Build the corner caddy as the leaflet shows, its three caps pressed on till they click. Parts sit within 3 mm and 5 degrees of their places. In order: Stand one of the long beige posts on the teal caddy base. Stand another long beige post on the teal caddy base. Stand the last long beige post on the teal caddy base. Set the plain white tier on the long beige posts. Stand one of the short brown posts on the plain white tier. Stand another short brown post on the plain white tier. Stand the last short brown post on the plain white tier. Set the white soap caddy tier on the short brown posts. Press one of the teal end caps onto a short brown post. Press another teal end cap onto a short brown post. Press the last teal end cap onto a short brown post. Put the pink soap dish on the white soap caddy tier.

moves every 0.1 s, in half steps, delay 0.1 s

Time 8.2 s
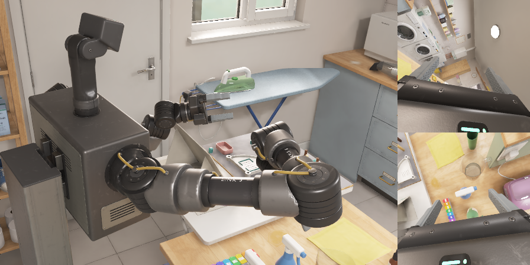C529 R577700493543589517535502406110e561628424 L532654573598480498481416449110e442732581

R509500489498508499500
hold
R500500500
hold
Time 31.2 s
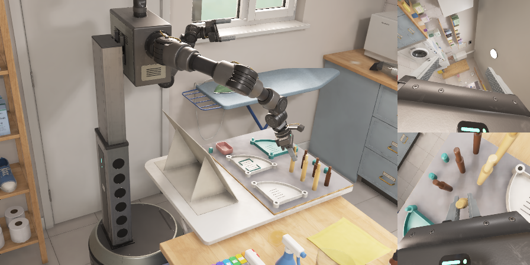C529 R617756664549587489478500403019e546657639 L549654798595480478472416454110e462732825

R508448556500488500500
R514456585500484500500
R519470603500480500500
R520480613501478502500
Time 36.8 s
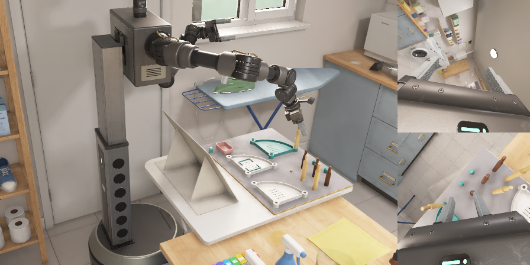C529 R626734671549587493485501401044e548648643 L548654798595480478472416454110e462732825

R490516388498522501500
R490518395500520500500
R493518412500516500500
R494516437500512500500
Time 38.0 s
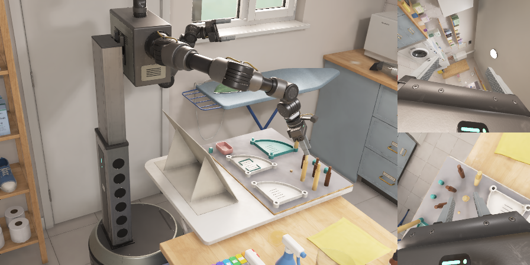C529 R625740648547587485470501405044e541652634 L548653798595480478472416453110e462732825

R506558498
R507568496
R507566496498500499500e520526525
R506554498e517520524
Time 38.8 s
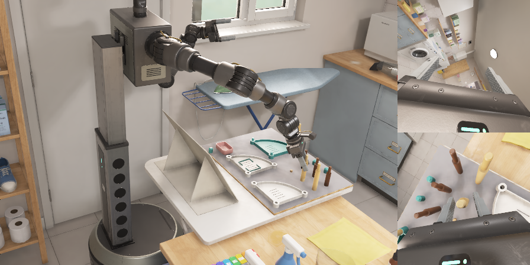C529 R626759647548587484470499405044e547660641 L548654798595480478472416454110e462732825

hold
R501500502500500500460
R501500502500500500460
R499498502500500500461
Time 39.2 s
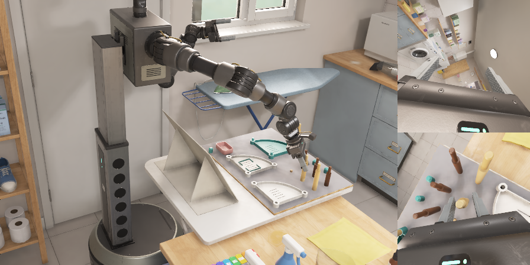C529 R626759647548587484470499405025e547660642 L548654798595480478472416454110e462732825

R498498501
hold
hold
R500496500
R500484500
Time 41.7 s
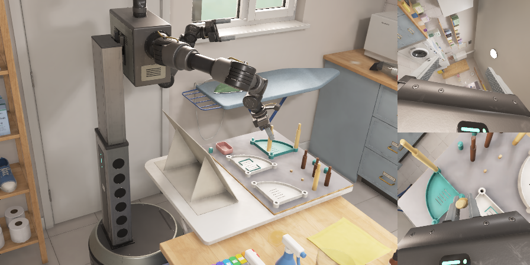C529 R595747689550587498496500400019e545653639 L548653798595480478472416453110e462732825

R525516522
R514518513
R503518503501502498500
R498518499
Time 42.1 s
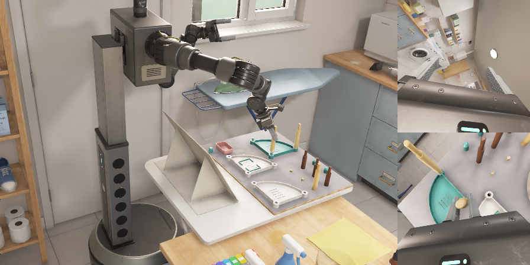C529 R598751692550586498496500400019e548655643 L549654798595480478472416454110e462732825

R498516499
R500518500
R501518502
R501512502
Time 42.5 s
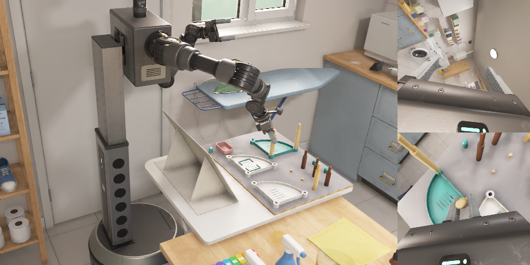C529 R598754692550586498496500400019e549657644 L548654798595480478472416453110e462732825

hold
hold
hold
hold
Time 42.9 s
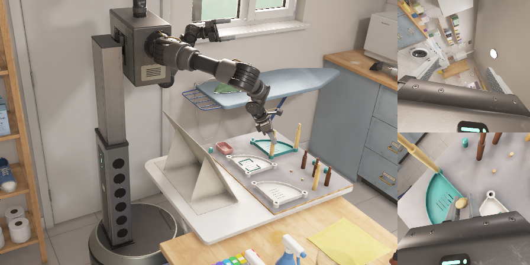C529 R598755692551586498496500400019e549657644 L548654798595480478472416453110e462732825

R498502501501500502521
hold
hold
hold
hold
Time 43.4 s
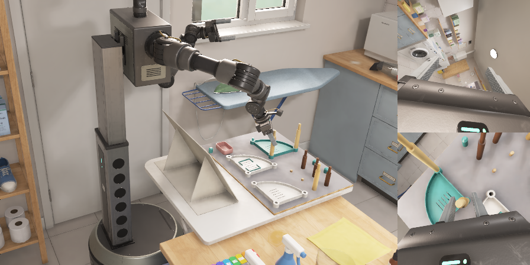C529 R598755692550587498496500400040e549657644 L548654798595480478472416454110e462732825

hold
R500490500
R498474501
R496452501
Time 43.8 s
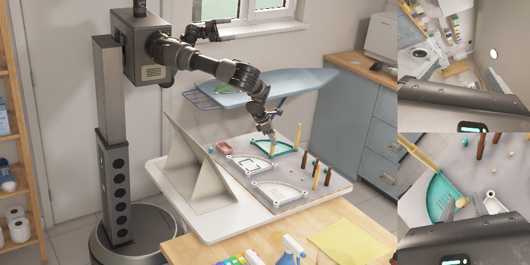C529 R598752692550587498496500400040e548656643 L549654798595480478472416453110e462732825

R494430500e492464486
R493418496e491456484
R497416490e488462481
R511430472498504501504
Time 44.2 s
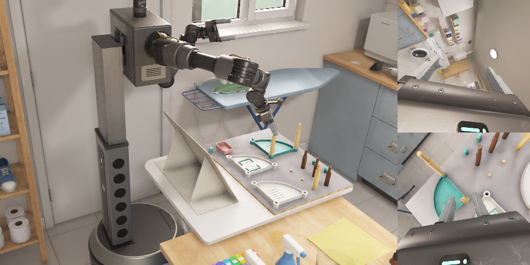C529 R597737691550586498496501400040e546649640 L548654798595480478472416454110e462732825

R531452443498510501500
R547476420500514500500
R556496407500516500500
R557508404500514500500
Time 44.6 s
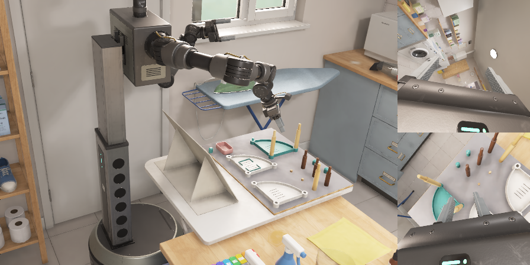C529 R607731674549587493486500401044e540648633 L548654798595480478472416453110e462732825

R557510404500514500500
R558510406500514500500e496502493
R557510404498516501500
R558510406498516501500
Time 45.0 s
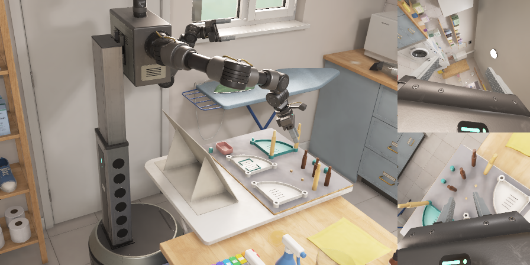C529 R618733658548587489477500403044e539649631 L548653798595480478472416453110e462732825

R557514404500516500500
R557514409499514498500
R552516414499514498500
R542516429499512498500
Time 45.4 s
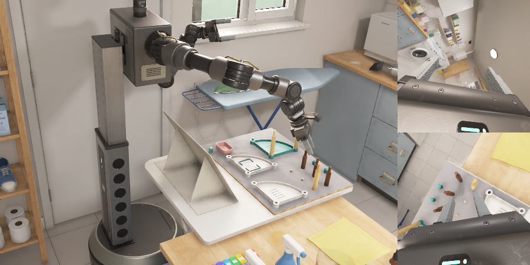C529 R629736639546587484467500406044e542651635 L548654798596480478472416453110e462732824

R530514452500508500500
R517510472498504501500
hold
hold
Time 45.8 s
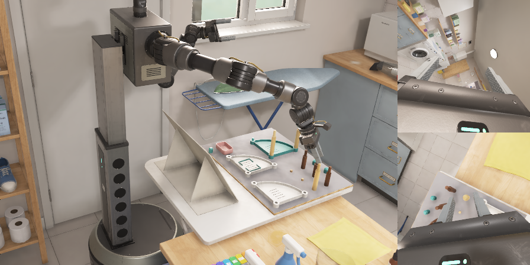C529 R634739632545587482464500407044e545653639 L549654798596480478472416454110e462732824

hold
hold
hold
R501502502
hold
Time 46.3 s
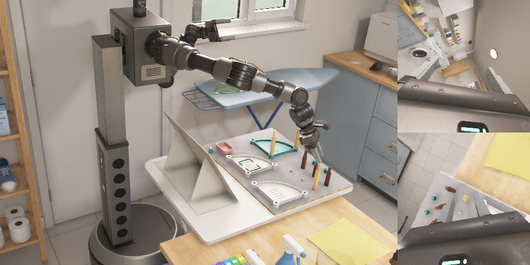C529 R634739632546587482464499407044e545653639 L548654798595480478472416454110e461732824

hold
hold
R499516498
R503536497499502498500
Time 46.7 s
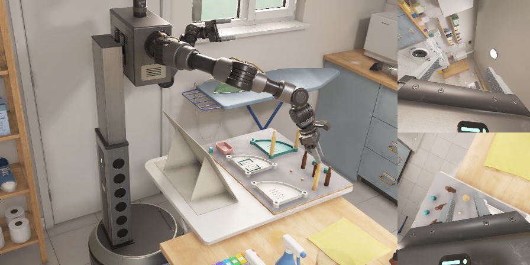C529 R634740632546587482464499407044e546654639 L548653798595480478472416454110e461732824

R507556496
R509566495
R507564496501500498500
R505554496
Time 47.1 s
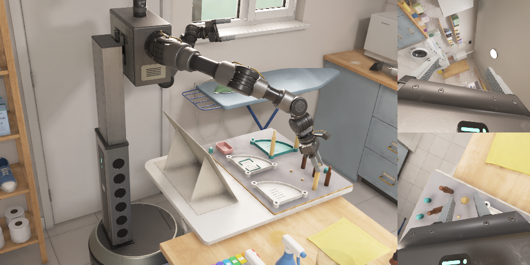C529 R635752631546587481463500407044e548662644 L549654798596480478472416453110e462732825

R501540498
R500526500
R500512500
R498504501
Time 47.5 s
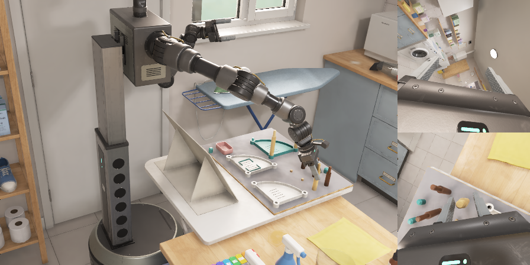C529 R636759631547586482463500407044e549666647 L548654798595480478472416453110e462732825

hold
R500498500500500500460
R500498500500500500460
R500500500500500500460
R500500500500500500460
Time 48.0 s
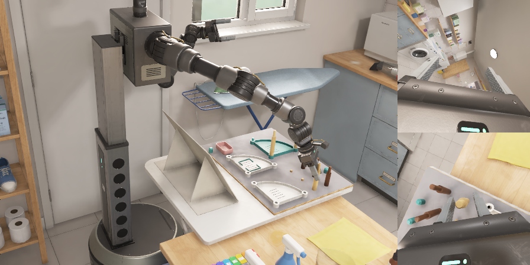C529 R636759631547586482463500407033e549666647 L548654798595480478472416453110e461732824

hold
hold
R500496500
R500482500e501482496
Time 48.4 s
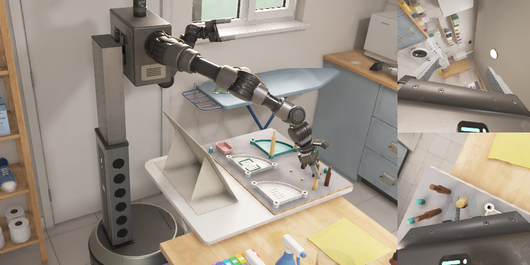C529 R636759631547586482463501407019e549666647 L548654798595480478472416454110e461732824

R497466503
R478456519500498500500
R459456537500496500500
R439466555500492500500
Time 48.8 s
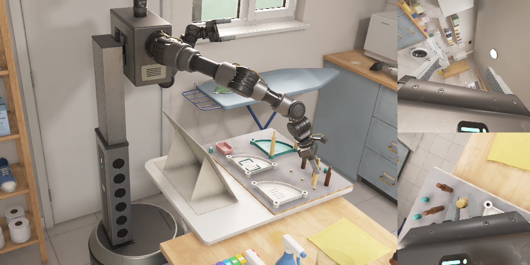C529 R630750635548586482464500407019e546658640 L549654798595480478472416454110e462732825

R426482569500490500500
R420492575501490502500
R419494578501490502500
R419494580501488502500
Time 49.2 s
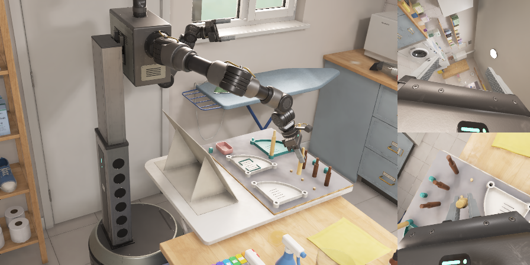C529 R616748648548586485470500404019e538655630 L548653798595480478472416453110e462732825

R420494577500488500500
R423494581500488500500e493492490
R427494586501490502500
R433494592501490502500
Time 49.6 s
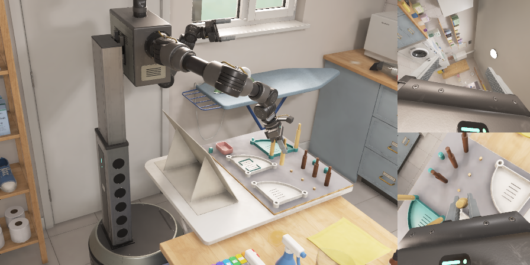C529 R600746664550586489478500402019e535654628 L548653798595480478472416453110e462732825

R439496597501488502500
R446496599500488500500
R452494601500490500500e555492561
R457494602501490502500
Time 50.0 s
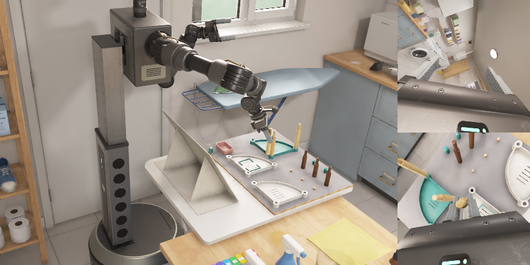C529 R587745687551586494487501401019e543653636 L548653798595480478472416453110e462732825

R460492605501488502500
R460494605498488501500
R459494603498490501500
R462496599500490500500e556492615
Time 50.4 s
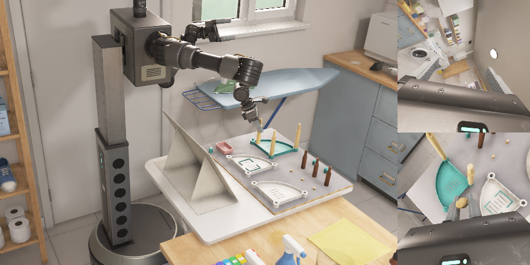C529 R580744705550586497494500400019e556652655 L548653798595480478472416453110e462732825

R467500589500492500500
R477508563500494500500
R485516536
R494512514
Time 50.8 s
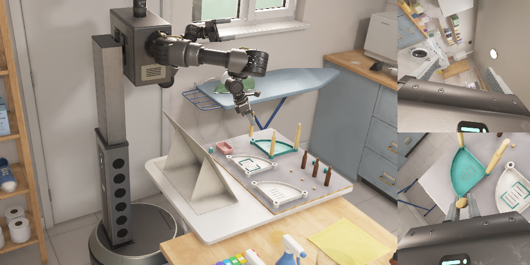C529 R575745719551586499498500400019e562653673 L548654799595480478472416454110e462732825

hold
hold
hold
hold
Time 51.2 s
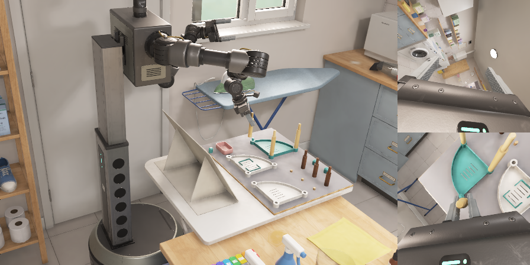C529 R574746719550586499498500400019e562653674 L548654798595480478472416453110e462732825

R512502513500498500500
R523506522
R526512526
R521516521
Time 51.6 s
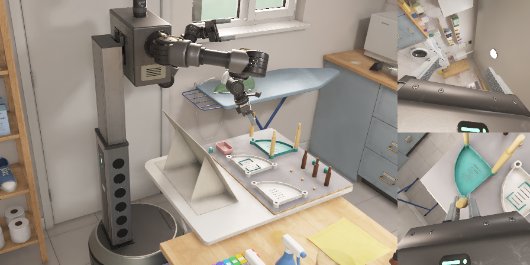C529 R578747723550586500499500400019e563654675 L548654798595480478472416453110e462732825

R512518511
R503518503
R498518501500498500500
R500516500
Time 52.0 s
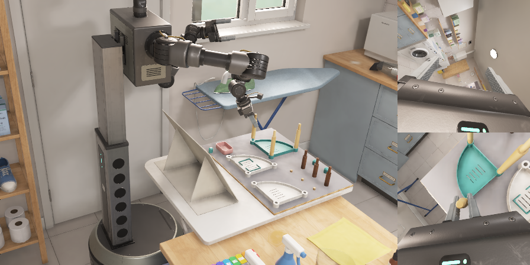C529 R579751725550586500499500400019e563657676 L548654798595480478472416454110e462732825

R500518500
R500518500
R498512501
hold
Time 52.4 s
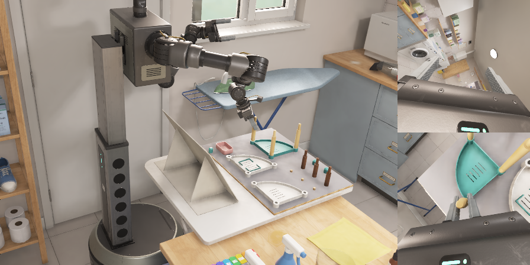C529 R580754725551586500500500400019e563659676 L548653798595480478472416454110e462732825

hold
hold
R498504501501500502522
hold
hold
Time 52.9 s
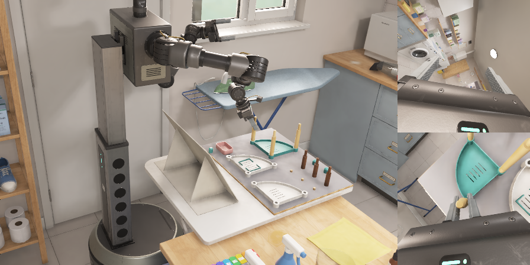C529 R579754725551586500500500400027e563660676 L548654798595480478472416454110e462732825

hold
R500496500
R498482501
R496464501e504468505
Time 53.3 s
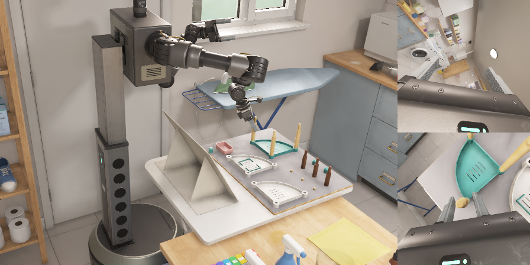C529 R579753725550586500500500400041e563659676 L548654798595480478472416453110e462732825

R494442500
R494426500
R493418492e498422499
R498424478498502501477e493420490
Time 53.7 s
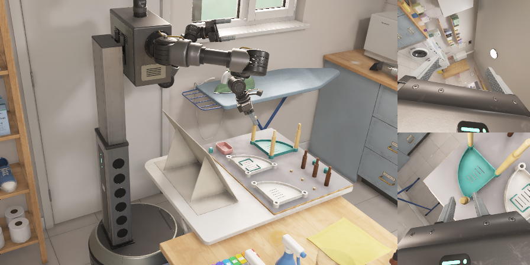C529 R578740724550586500500501400041e563647676 L548654798595480478472416454110e462732825

R503454447498504501500
R509492418500506500500
R517522399500508500500
R519536392501508502500
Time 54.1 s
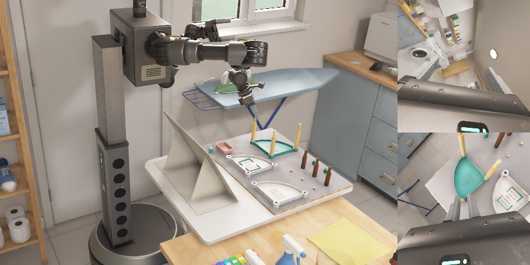C529 R579735713550586499497500400018e557644660 L548654799595480478472416454110e462732825

R518542397501506502500
R515542400500506500500
R515540402499506498500
R517538399500506500500
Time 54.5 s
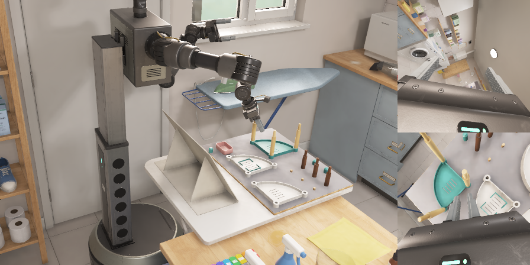C529 R584744689549587496491500400018e545652638 L548654798595480478472416453110e462732825

R518540399500506500500
R518542397500506500500
R517542399500506500500
R517540399500506500500
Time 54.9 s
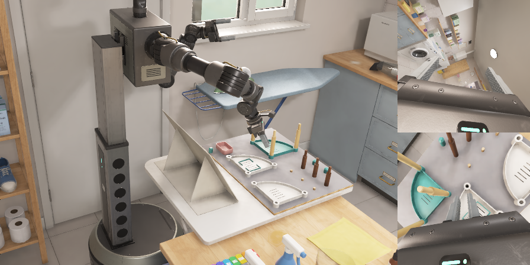C529 R587752671549587494488500401018e532656625 L548654798595480478472416453110e462732825

R515538402500506500500
R515540402500506500500
R516538406502506499500
R515534414
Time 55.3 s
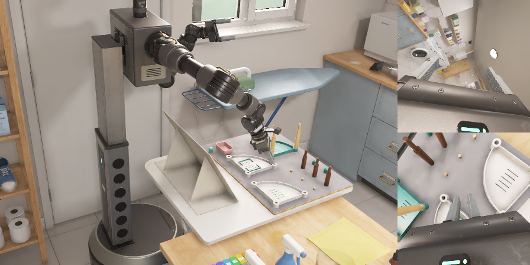C529 R591760650548587491483499401018e525658620 L548653798595480478472416454110e462732825

R511526436500504500500
R506518457
R503508480
hold
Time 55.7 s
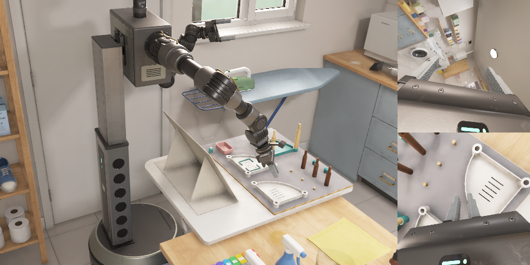C529 R594765638548587491481500402018e524659619 L548654798595480478472416453110e462732825

hold
hold
hold
R504510501499500498500
R508520500
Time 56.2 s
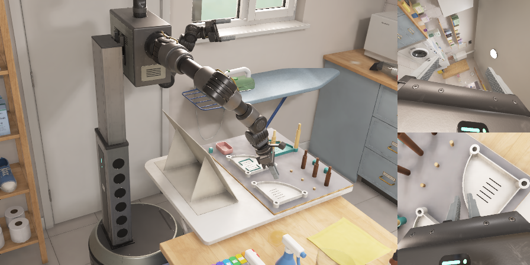C529 R593766638548587491481500402018e525659619 L548654798595480478472416453110e462732825

R508528500499500498500
R506528500
R504524501
R500518500
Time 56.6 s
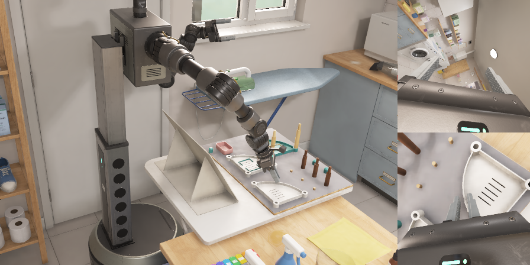C529 R595771638549587490481500402018e528661622 L549654798595480478472416454110e462732825

R500510500
hold
hold
R498500501499500498483
